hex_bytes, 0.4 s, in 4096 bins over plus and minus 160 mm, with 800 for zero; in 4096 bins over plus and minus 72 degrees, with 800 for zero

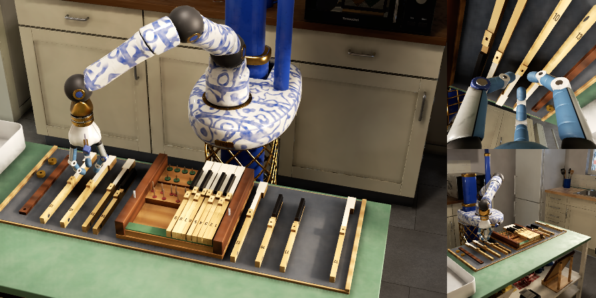R -373 1103 1577, 0 100 0, -96 0 28, 25, tips 0 -21 147, 18 10 147, -18 10 147. Base. Camera 1197, 0 55 83, 100 -1 0

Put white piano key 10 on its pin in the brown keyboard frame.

80085C9548047F5803D37800800800800800800800800800800800800
